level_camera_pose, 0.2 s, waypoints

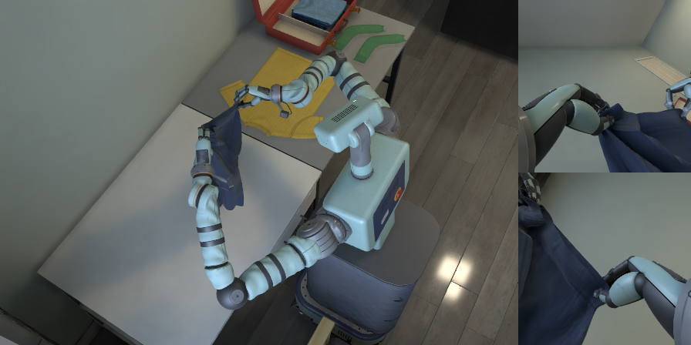R -149 1383 1093, -77 62 -16, -63 -70 33, 0, tips 14 34 103, 17 47 106, 4 44 104. L -233 1290 909, -7 45 89, 3 89 -45, 1, tips 14 -37 102, 19 -51 106, 3 -50 105. Base. Camera 1955, -5 86 51, 100 6 0
R463846523423562484437430533000t500500500i500500500m500500500 L442823477493545589503589455001t500500500i500500500m500500500 B500500500

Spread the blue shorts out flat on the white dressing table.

R464839524421561490439426528000t503529484i499477488m500492496 L440822476492546589504589455000t503475486i498522489m501509495
